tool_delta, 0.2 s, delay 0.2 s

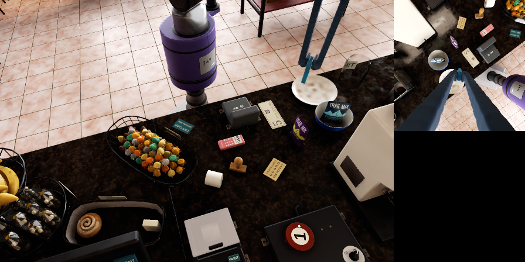R 375 682 809, -2 100 -1, -87 -1 49, 16. Camera 1847, -7 80 59, 100 9 0

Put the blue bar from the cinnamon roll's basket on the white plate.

R417464534501498500495
